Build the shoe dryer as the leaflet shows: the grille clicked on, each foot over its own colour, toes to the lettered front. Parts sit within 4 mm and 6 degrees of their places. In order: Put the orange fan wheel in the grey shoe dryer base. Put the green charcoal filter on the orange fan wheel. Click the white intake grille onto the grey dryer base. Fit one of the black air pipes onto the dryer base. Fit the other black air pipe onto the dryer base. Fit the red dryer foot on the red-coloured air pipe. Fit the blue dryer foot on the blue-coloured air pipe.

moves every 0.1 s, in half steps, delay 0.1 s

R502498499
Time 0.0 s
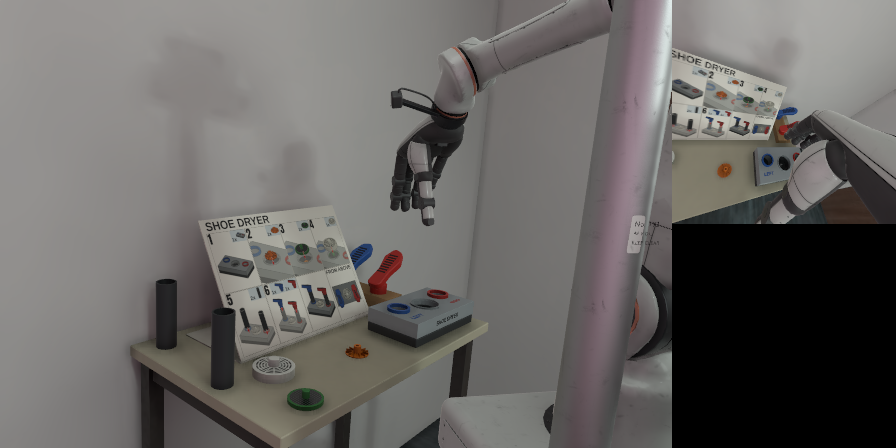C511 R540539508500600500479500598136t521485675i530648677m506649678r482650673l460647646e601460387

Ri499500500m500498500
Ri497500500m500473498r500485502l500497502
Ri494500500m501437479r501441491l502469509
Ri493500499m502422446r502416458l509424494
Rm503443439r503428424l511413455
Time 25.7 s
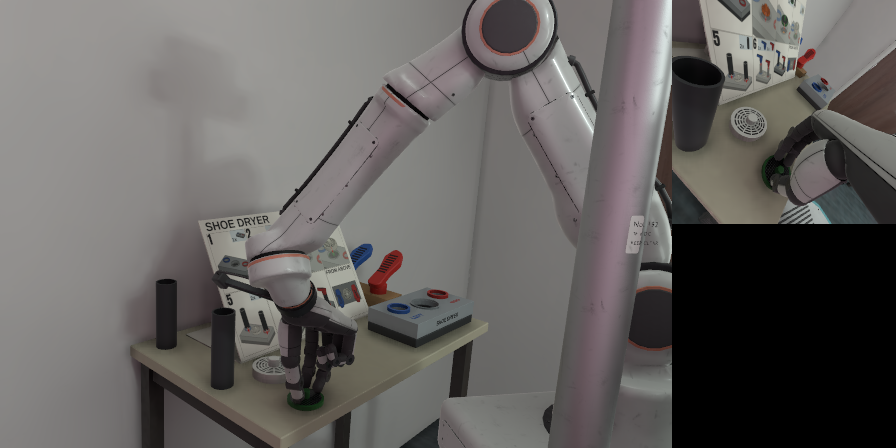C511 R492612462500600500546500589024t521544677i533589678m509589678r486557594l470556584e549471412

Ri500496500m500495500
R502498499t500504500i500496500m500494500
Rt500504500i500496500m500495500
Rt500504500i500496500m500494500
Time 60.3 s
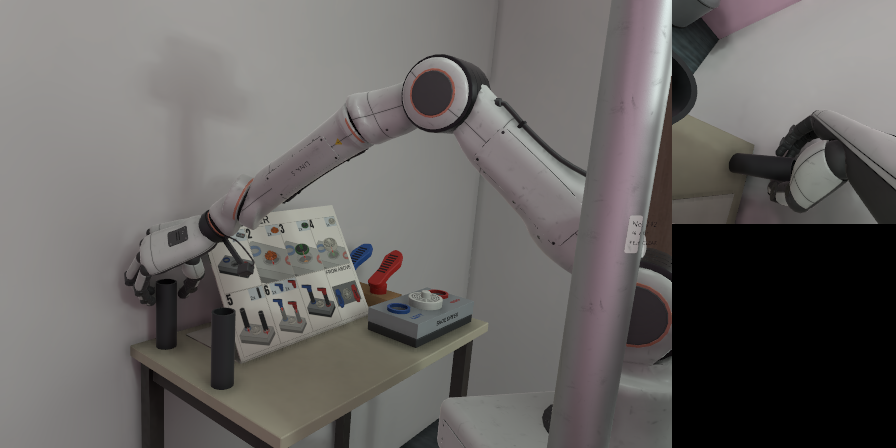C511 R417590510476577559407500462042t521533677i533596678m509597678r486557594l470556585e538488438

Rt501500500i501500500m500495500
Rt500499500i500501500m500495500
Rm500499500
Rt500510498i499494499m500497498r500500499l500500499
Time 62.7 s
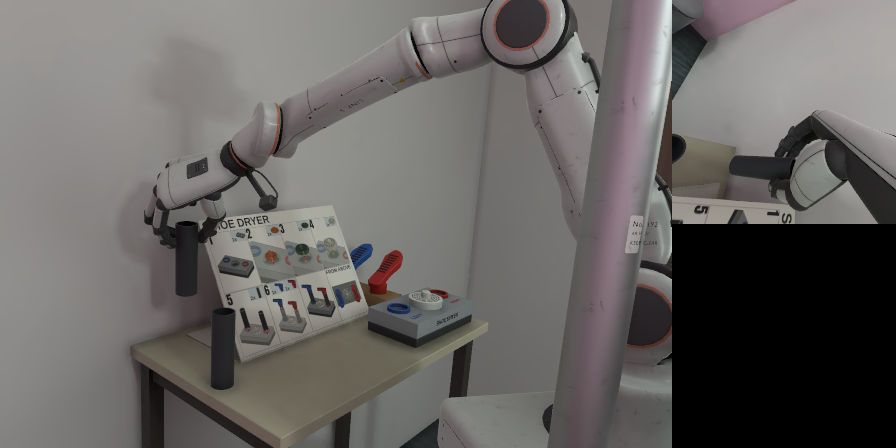C511 R433554495480577561404499471034t521536676i534592678m509591678r486561580l469559572e560467420

R598448511499520498500
R601460520501522497500
R601470529501524497500
R600478537498526496500
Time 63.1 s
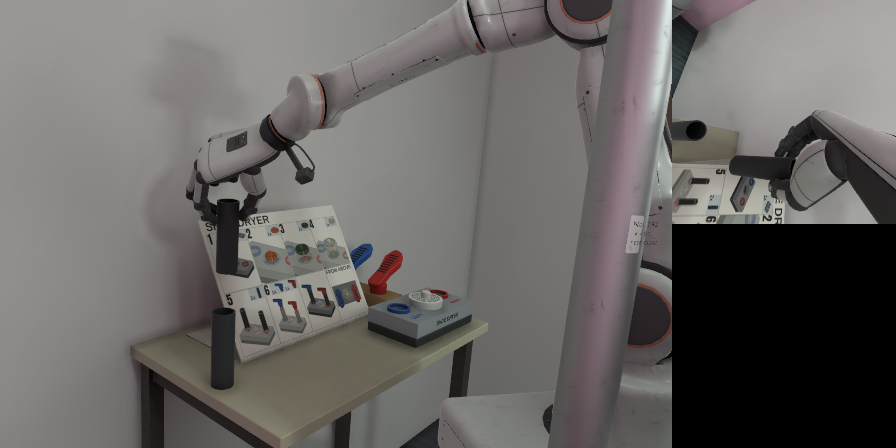C511 R453543497489576564401498485034t521536676i534592678m509591678r486561580l469559572e576461412

R600486543498528496500
R598492546501530497500
R597498549501532497500
R597502554501536497500
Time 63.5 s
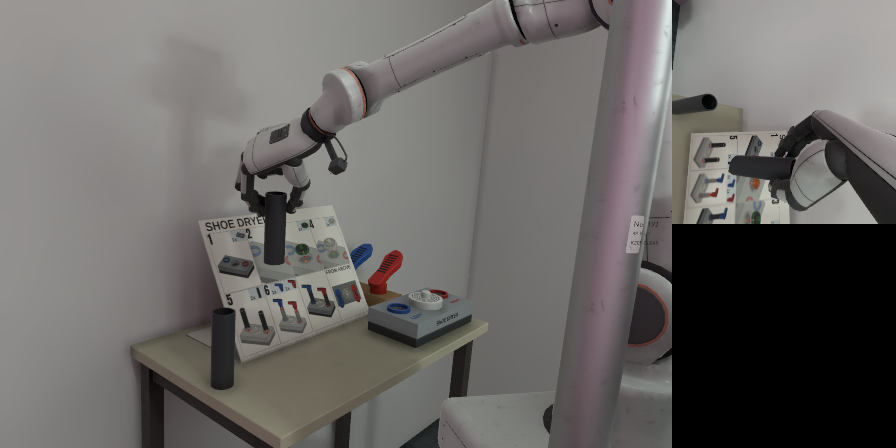C511 R474540506502577564400499504034t521536676i534592678m509591678r486561580l469559572e585459407

R594508557501538497500
R591512556501538497500
R589514557501538497500
R587516556501540497500
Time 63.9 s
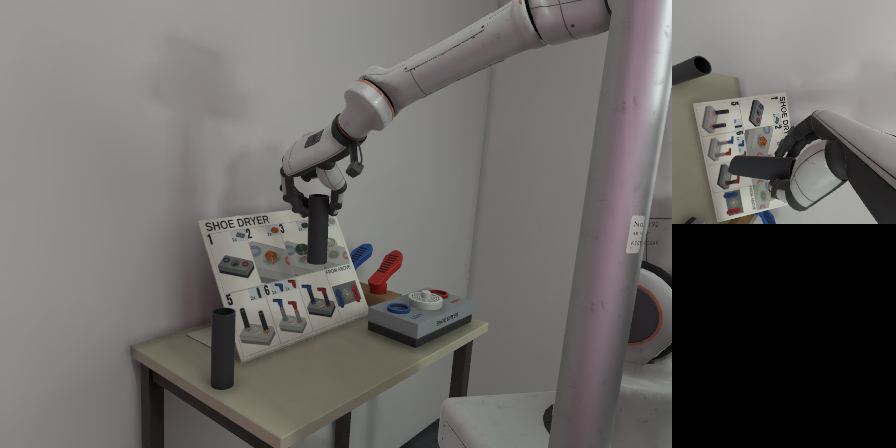C511 R495542517519577561405499530034t521536676i534592678m509591678r486561580l469559572e588459405

R584522555501540497500
R584526555503538496500
R584528555503538496500
R583532553502538499500
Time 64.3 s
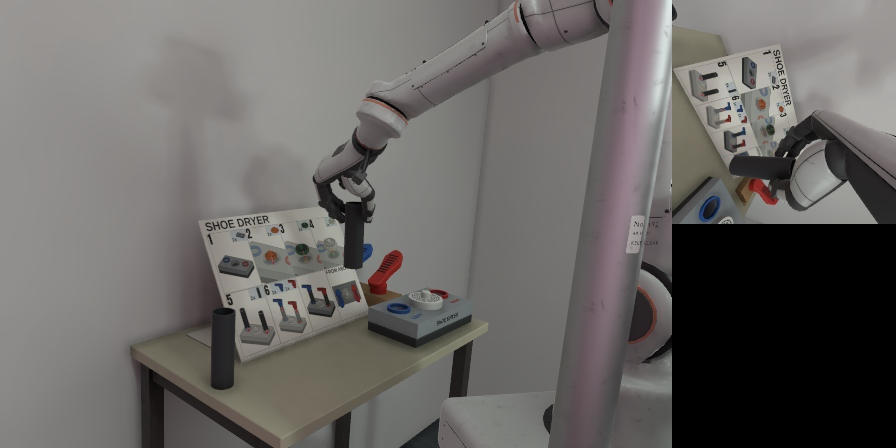C511 R514547529535578552417500556034t521536676i534592678m509591678r486561580l469559572e587459408

R583540553502538499500
R578546547503536496500
R572552539503534496500
R557554526502524499500
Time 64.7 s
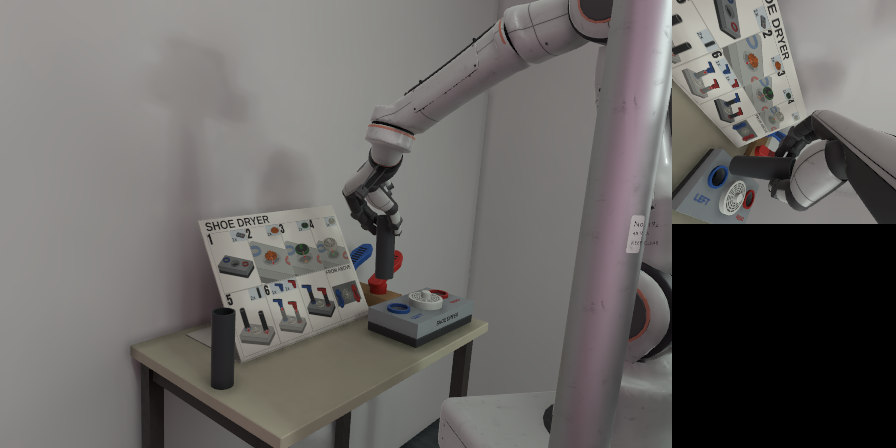C511 R532555540548577541436500577034t521536676i534592678m509591678r486561580l469559572e582460416

R537554513502514499500
R520546504
R506530499
R504516498
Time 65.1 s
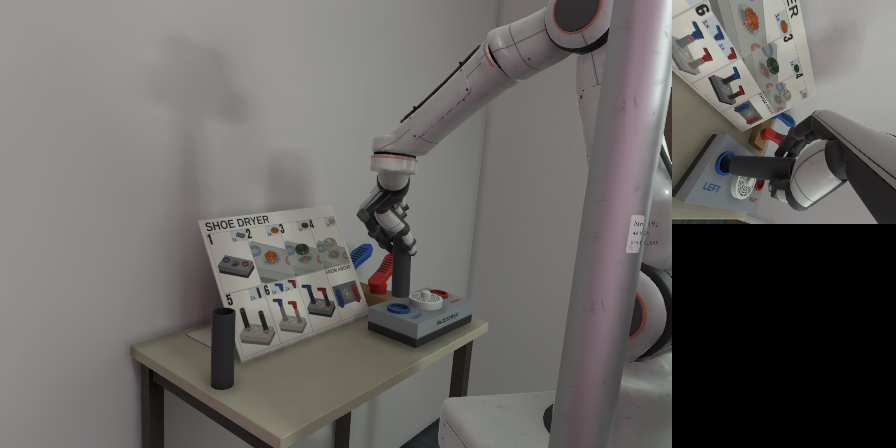C511 R540566543553577535446500584034t521536676i534592678m509591678r486561580l469559572e579462422

hold
hold
hold
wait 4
R503502496
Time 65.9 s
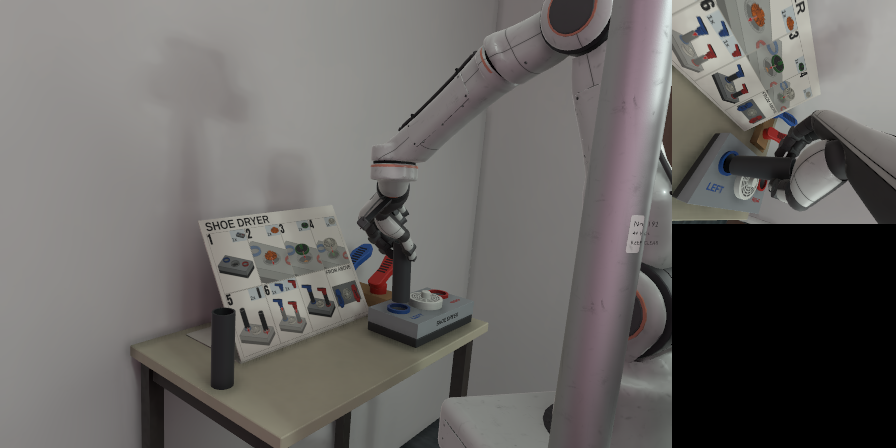C511 R540569543554577535446500584034t521536676i534592678m509591678r486561580l469559572e578463423

R503506496499500503500
R502508495500500504500
R503508496
R503508496502500504500
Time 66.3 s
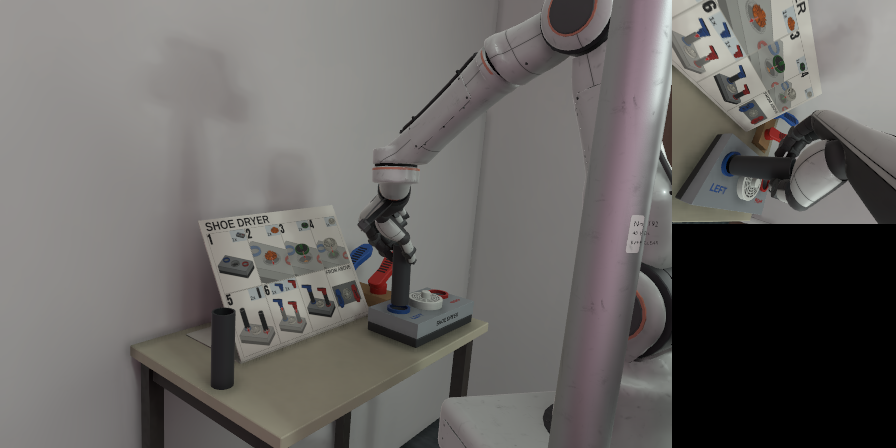C511 R540570543552578535446499584034t521536676i534592678m509591678r486561580l469559572e578463423

R502510499
R502510499
R502510499
R501508497
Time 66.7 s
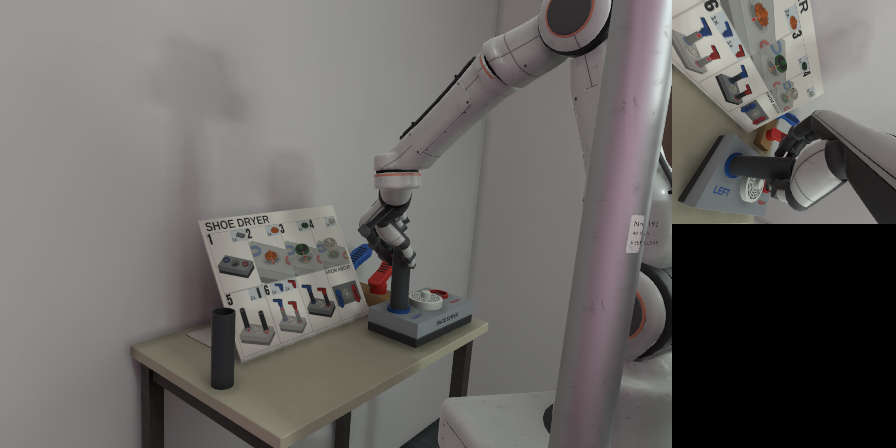C511 R540573543551578535446498584034t521536676i534592678m509591678r486561580l469559572e578463424

R501508497
R504508498
R504508498
R502508499
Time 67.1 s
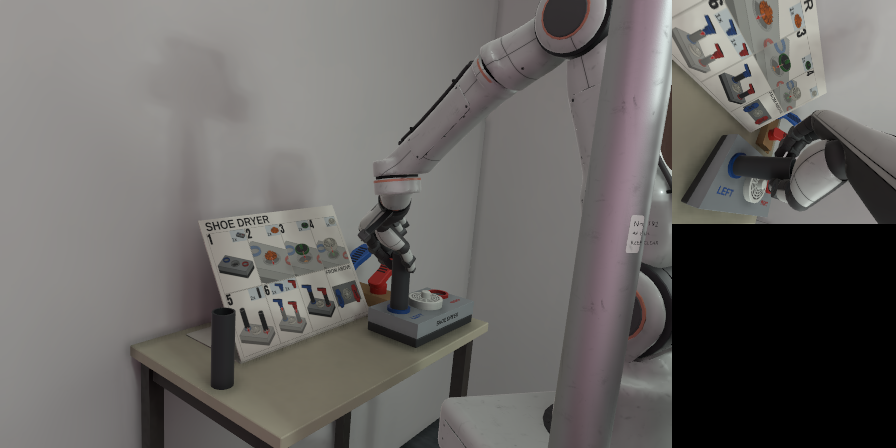C511 R541575543551578535446498584034t521536676i534592678m509591678r486561580l469559572e577463425

R502510499
R502510499
R501510497
R501510497
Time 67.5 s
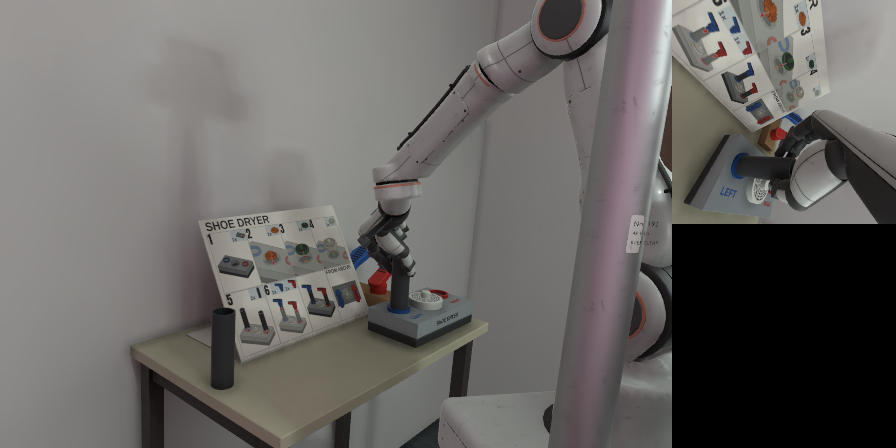C511 R540578543551578535446498584034t521536676i534592678m509591678r486561580l469559572e576464426

R504508498
R504508498
R502508499
R501510497
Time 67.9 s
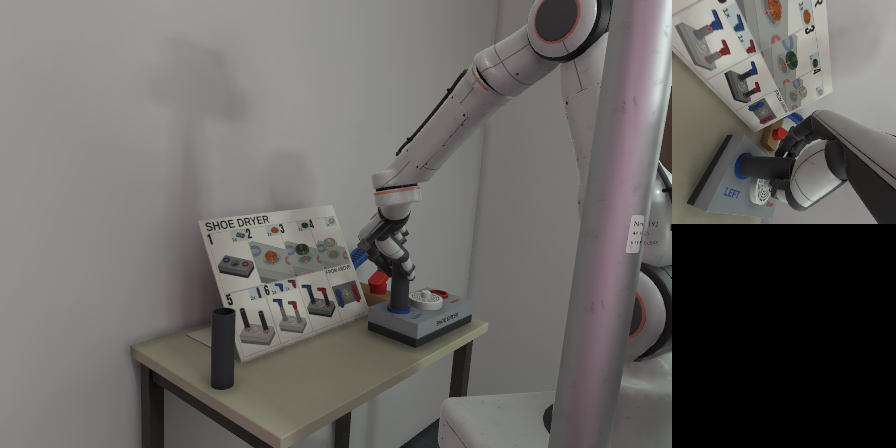C511 R540580543551578535446497584034t521536676i534592678m509591678r486561580l469559572e575464427

R501510497
R503510496
R503512496
R504512498
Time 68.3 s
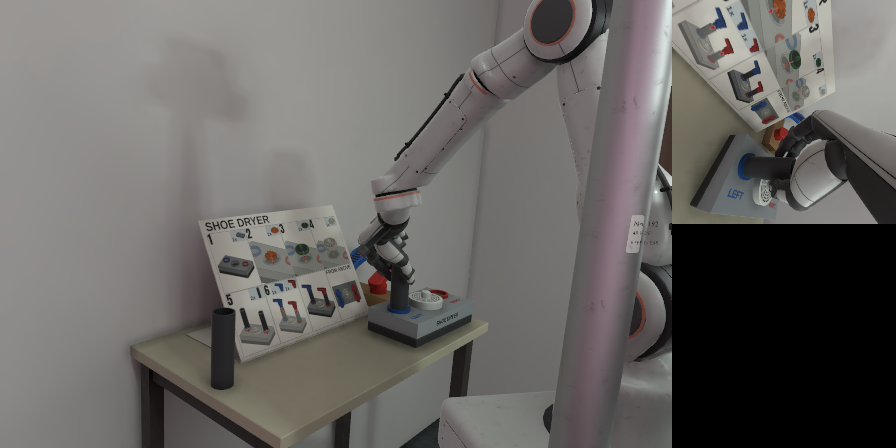C511 R540582543551578536446497584034t521537676i534592678m509591678r486561580l469559572e575465428

R501510497
R502498499
hold
R503498496
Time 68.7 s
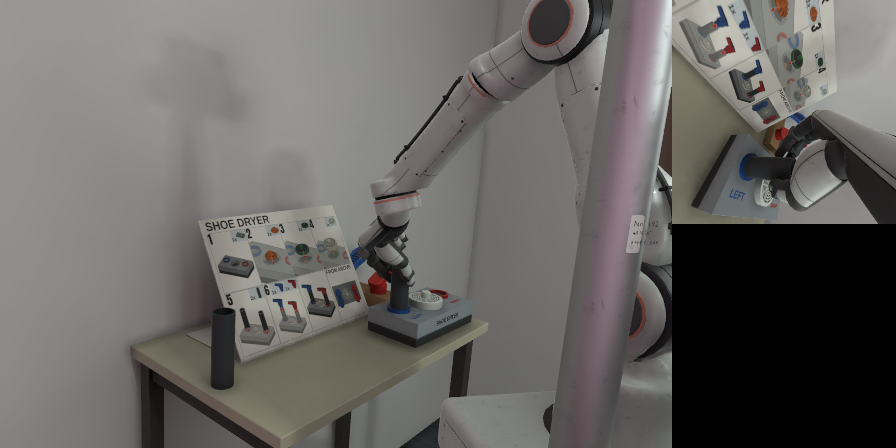C511 R540583543551578536446497584034t520537676i534592678m509591678r486561580l469559572e574465429

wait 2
Rt504523494i498487496
Rt504522495m500490497
R501500497t502511498i499494498m500495498
Rt499500500i501500500m499500500
Rt500499500i500501500m500501500
Rt500499500i500502500m500502500
Rt500498500i500502500m500502500
Rt500497500i500503500m500503500
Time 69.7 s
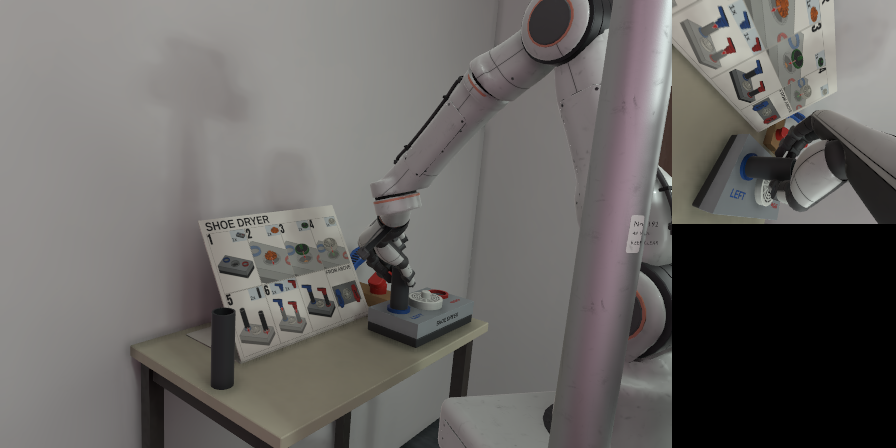C511 R540583543551578536446497584038t520534677i534594678m509593678r486561580l469559572e574465429

Rt501492500i500509500m500511500r500500504l500499502
R502498499t501495500r500496508l501497508
Rt501498500m500507500r500498505l501498505
Rr500497508
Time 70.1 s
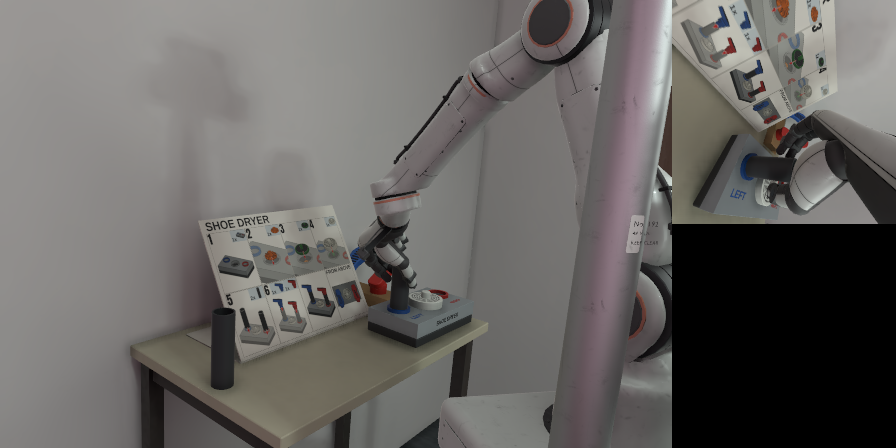C511 R540583543551578535446498584054t521528677i534603678m509604678r486559585l469557577e574465429

Rt500499500i500502500m500501500r500499507l501498504
R498492496t500495500i500505500m500505500
R494484492
R484470485r500500501l500500502
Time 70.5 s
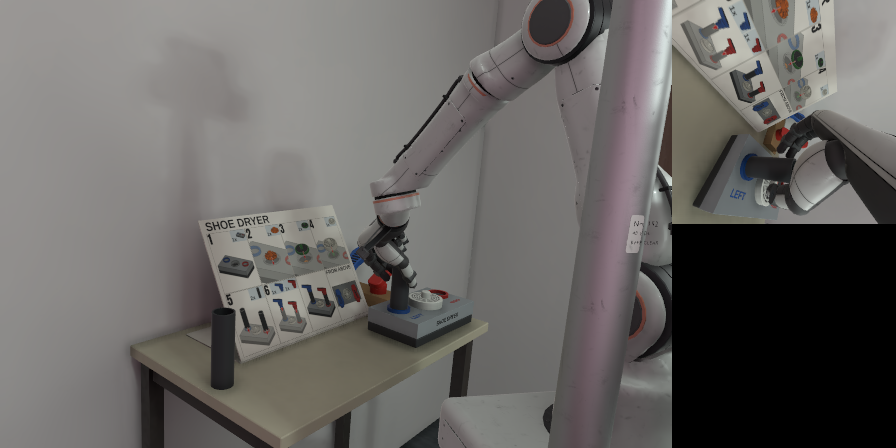C511 R540583542551578535446497584059t521526677i534607678m509607678r486557593l470554582e574465428

R478462482l500501502
R475464481
R478472482
R471484476496500502500
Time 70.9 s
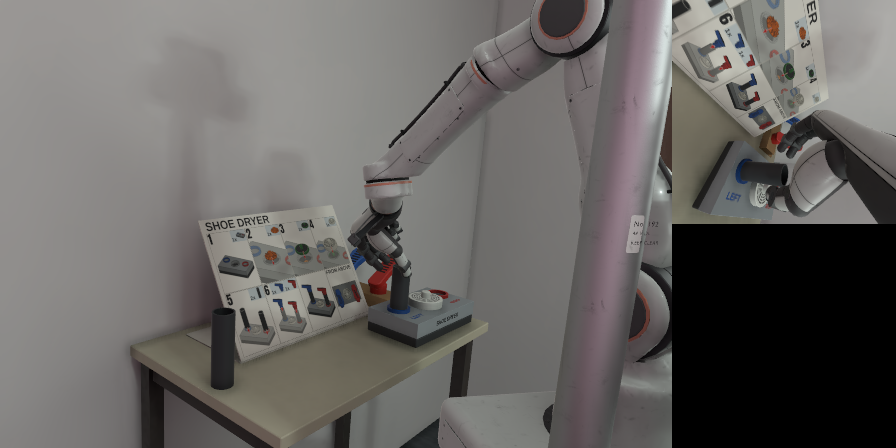C511 R535576539551578536446497584063t521524677i534609678m509609678r486557593l470555584e575463424

R460490468495502504500
R446492457494502510500
R436494446491500513500
R429494439490500516500
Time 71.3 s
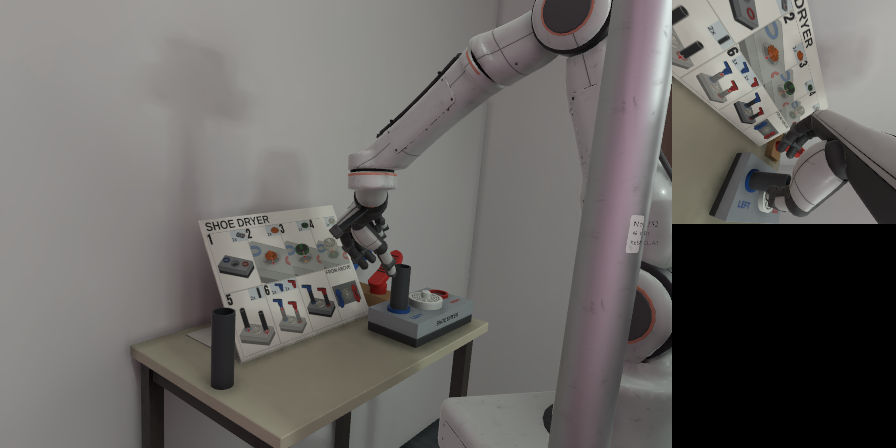C511 R525574531547582532446498584063t521524677i534609678m509609678r486557593l470555584e575463421

R422496435488500517500
R422496433486500518500
R422496433486500518500
R423496433487500519500
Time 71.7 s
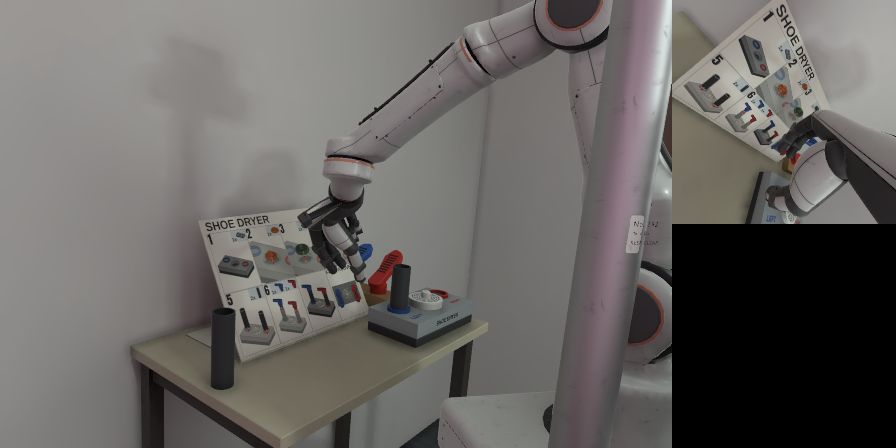C511 R507574516537589525447498584063t521524677i534609678m509609678r486557593l470555584e574462418

R422496431487500519500
R423496433487500519500
R422496433484500519500
R422498433484500519500
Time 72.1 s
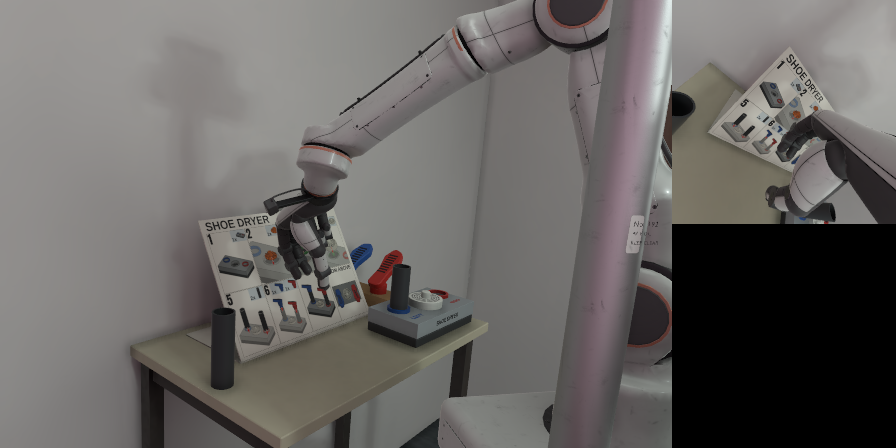C511 R489574501525595517447499585063t521524677i534609678m509609678r486557593l470555584e572462415

R421498436485500520500
R422498435485500520500
R422498435487500519500
R427498440487500519500
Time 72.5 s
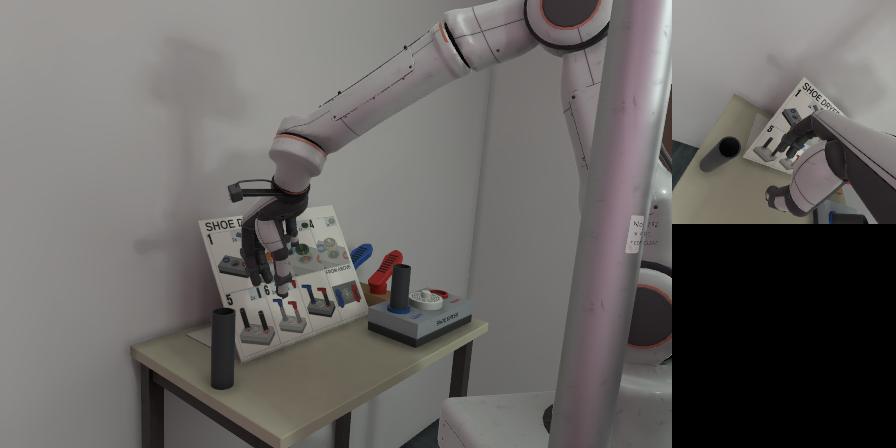C511 R471573486512599507447500585063t521524677i534609678m509609678r486557593l470555584e568463414

R434500445489500519500
R448500456491500513500
R459502466494500510500
R475504481
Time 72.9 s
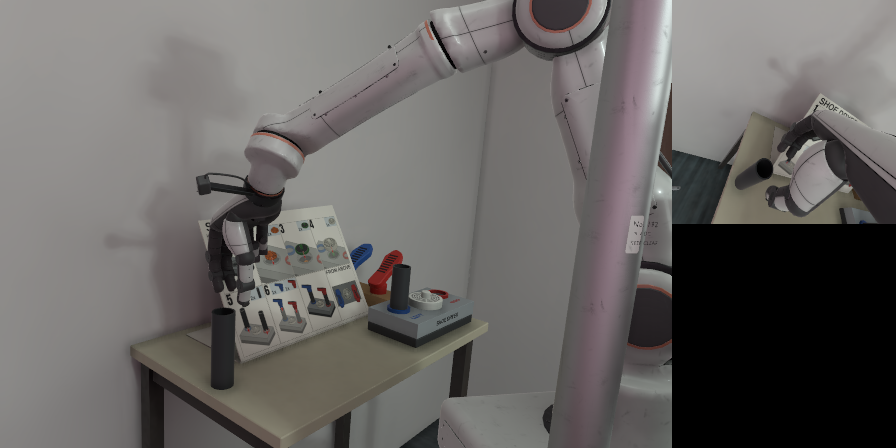C511 R457574475502600501447500585063t521524677i534609678m509609678r486557593l470555584e564464413

R492510493
R499506498
hold
hold
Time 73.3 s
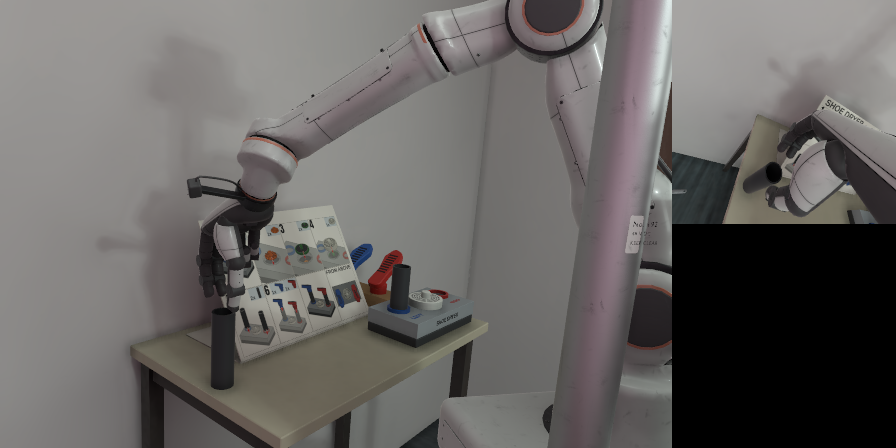C511 R454575473500600500447500585063t521524677i534609678m509609678r486557593l470555584e562465413

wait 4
R502508499
R502516499
R502524499
R502526499
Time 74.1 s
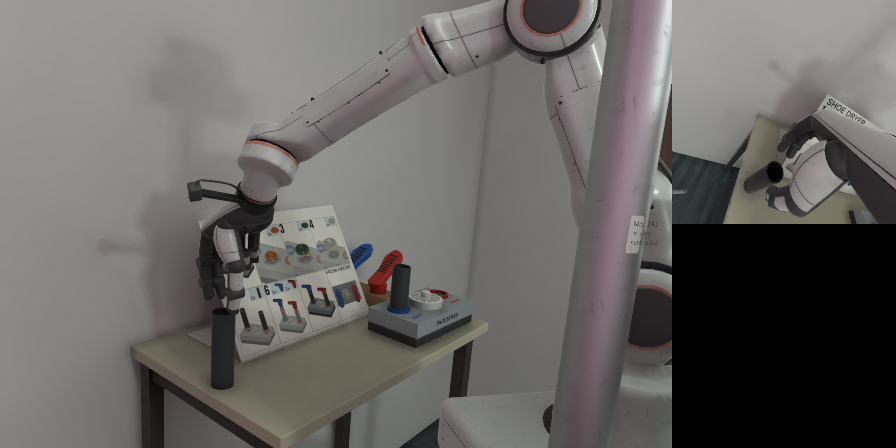C511 R454577473500600500447500584063t521524677i534609678m509609678r486557593l470555584e561465414

R502528499
R502526499
R504526498
R504526498
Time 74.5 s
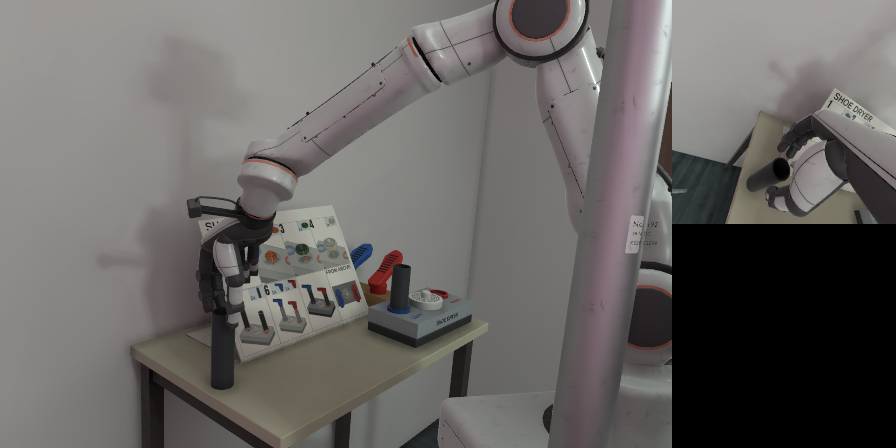C511 R454583473500600500447501585063t521524677i534609678m509609678r486557593l470555584e559467415

R502522499
R502514499
hold
hold
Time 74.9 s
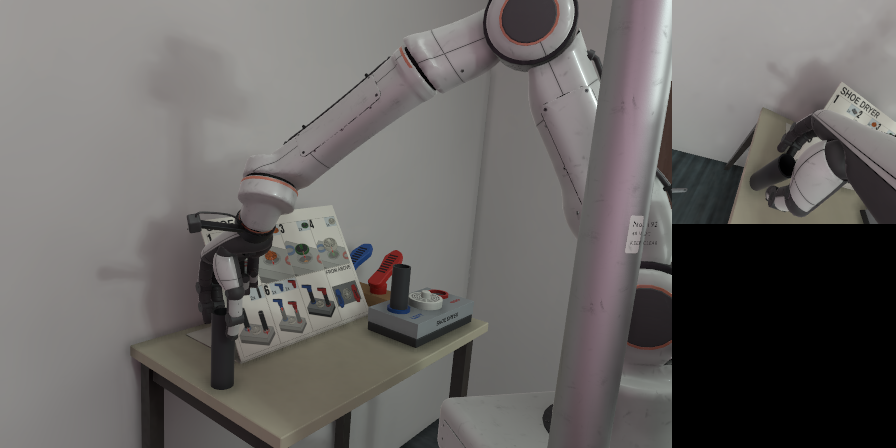C511 R454588473500600500447500585063t521524677i534609678m509609678r486557593l470555584e556468416

R502498499
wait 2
Rt500506500i500495500m500494500
hold
Ri500495500
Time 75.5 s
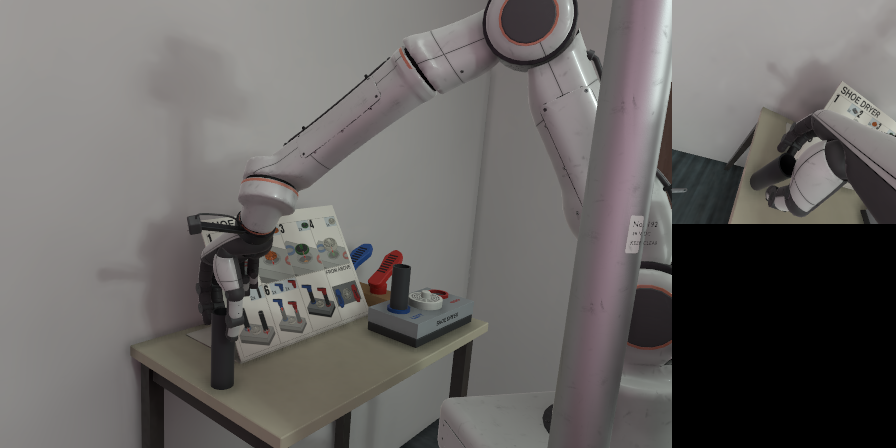C511 R454589473500600500447500585062t521525677i534608678m509608678r486557593l470555584e556468416

Rt500504500i500494500m500494500
Rt500504500m500494500
Rt500504500i500494500m500494500
Rt500505500i500494500m500494500
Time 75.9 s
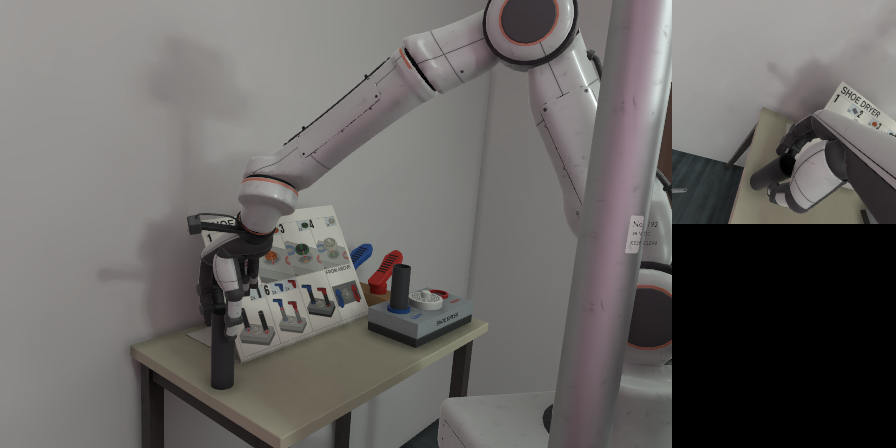C511 R454589473500600500447500585047t521531677i534600678m508600678r486557593l470555584e556468416

Rt500505500i500494500m500494500
Rt500505500i500494500m500494500
Rt500500499i500494500m500499500
Ri500498500
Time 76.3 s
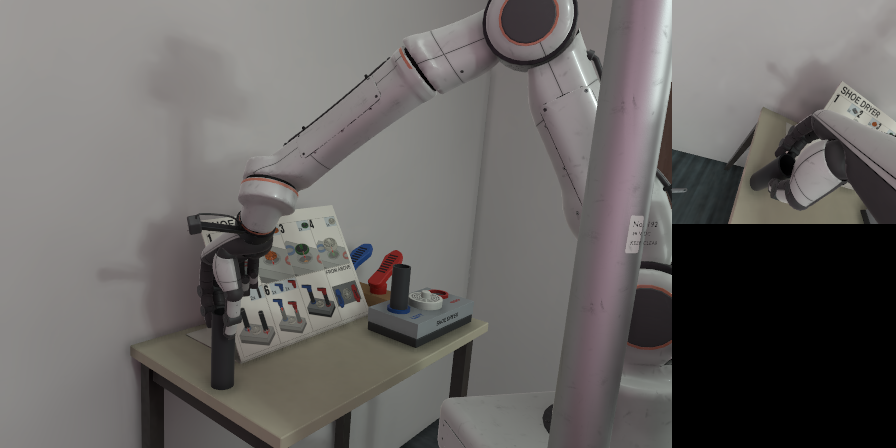C511 R454589473500600500447500585036t521536677i534593678m508594679r486557593l470555584e556468416

Rt501510498i499497499m500495498r500500499l500500499
Rt502520496i499494498m500491497r500500496l501501497
Rt501516497i499495498m500493497l501501496
Rt501515497i499493498m500492497r500500496l501501496
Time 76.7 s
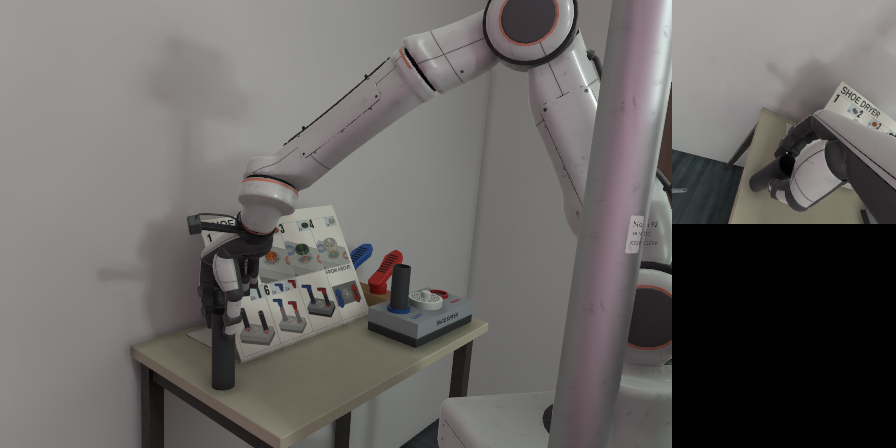C511 R454589473500600500447500585034t522537676i534592678m509593678r486557592l470555583e556468416

Rt501516497i499492498m500491497r500500496l501501496
Rr500500496
Rt501517496i499492498r500501496l500501497
Rr500501496l500501497
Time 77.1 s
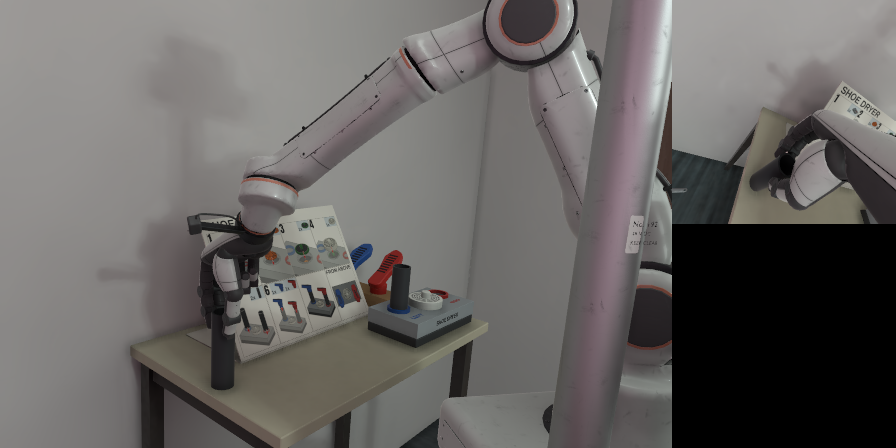C511 R454589473500600500447500585033t522537677i534592678m509593678r486557587l470557578e556468416

R503494501t501518496r500501496l500501497
R503486501i498491497m500490496r499501496l500501497
R507482505t501519495
R519482516r499502498l500501498
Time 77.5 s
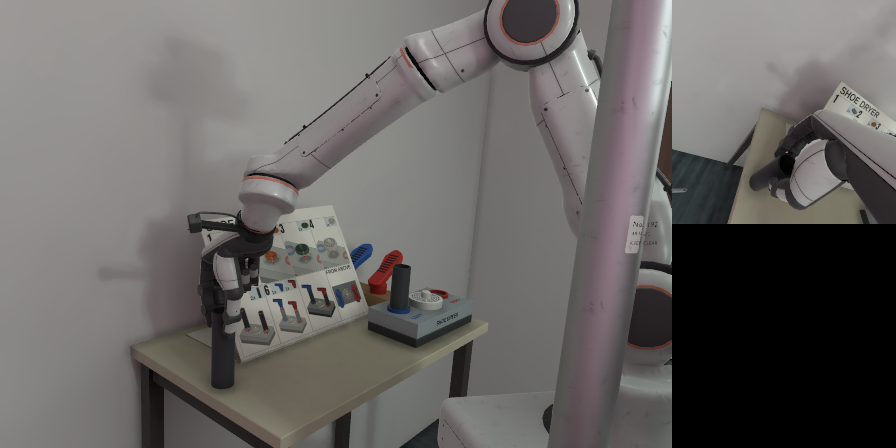C511 R454588473500600500447500585033t522538677i534592678m509593678r486558582l470558574e557468416

R533482533
R545480547
R554478558t501520495r500502499
R563476567t501522494i499489497m499488496
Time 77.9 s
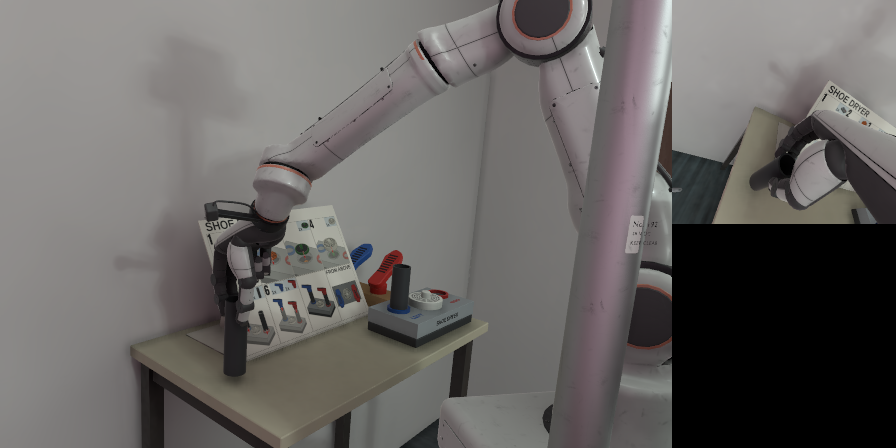C511 R460584480500600500447500585033t522538677i533592678m509592678r486560580l469559572e562466416

R569472575
R570470577
R570470577
R569470575
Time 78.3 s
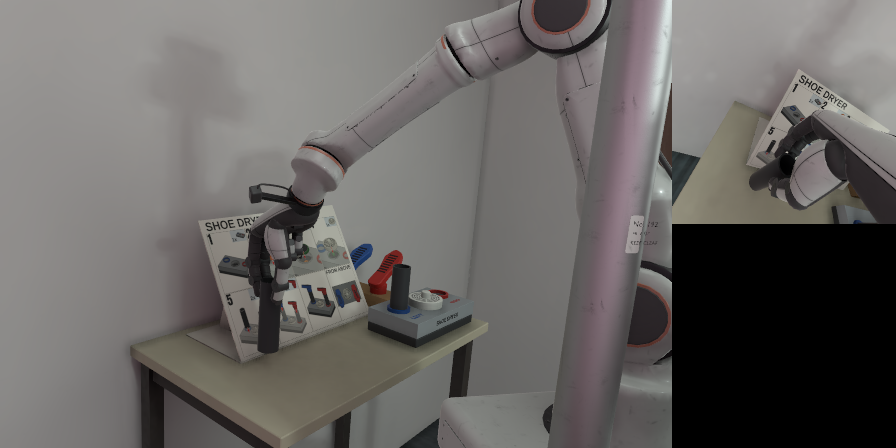C511 R474579496500600499446500584033t522538677i534591678m508592678r486561580l469559572e569463418

R569468575
R568466576
R568468576
R570468577
